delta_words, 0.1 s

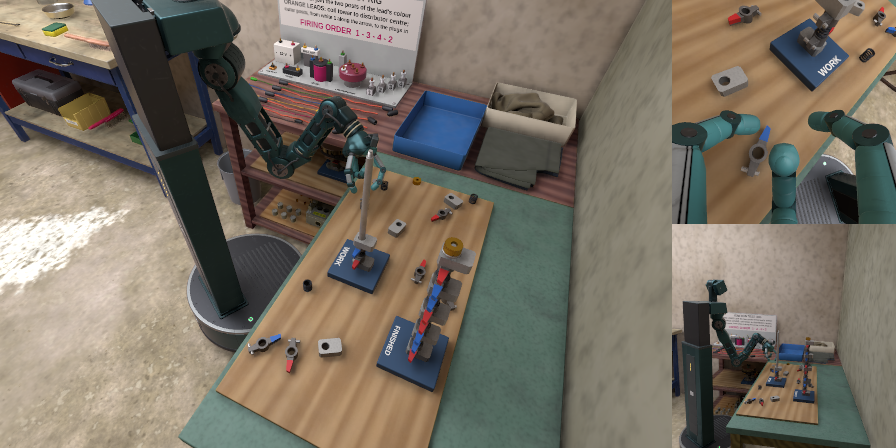R 85 731 827, 6 73 -68, -99 13 5, 46, tips 0 -35 147, 32 18 153, 19 -11 99. Base. Camera 842, 1 73 68, 100 -2 0

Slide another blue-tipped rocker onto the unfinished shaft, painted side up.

R left 2 down 29 away 33 tipleft 1 close 1t500500500i500500500m500500500
